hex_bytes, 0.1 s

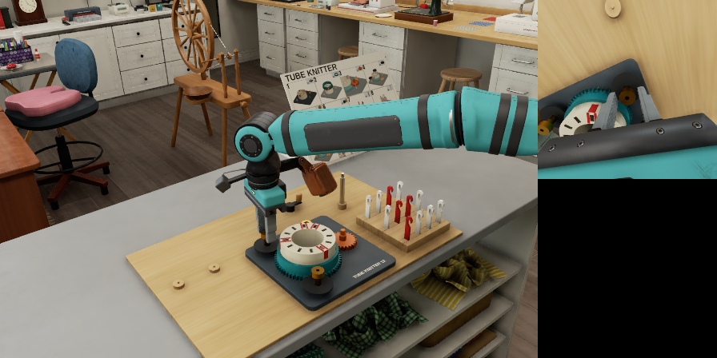R -35 602 903, 0 100 0, -42 0 91, 35. Camera 674, -2 46 89, 100 5 0

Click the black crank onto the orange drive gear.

8008007BE8058077DCAF3
